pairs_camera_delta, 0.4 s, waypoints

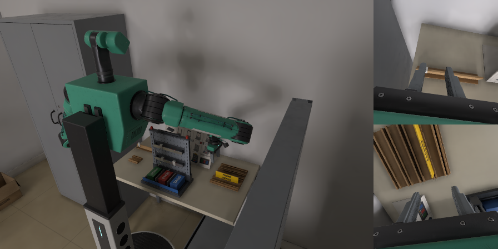R 186 218 1607, 8 86 50, -59 45 -67, 59. L -395 84 1975, 38 32 87, 87 21 -45, 36. Base. Camera 1149, -4 -88 -48

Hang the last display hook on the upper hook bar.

R: grip=-1 | L: position x=-17 y=+32 z=+39 rotation rx=+0.7 ry=-0.6 rz=-0.5 | base forward=+0 left=+0 turn_left=+0.0
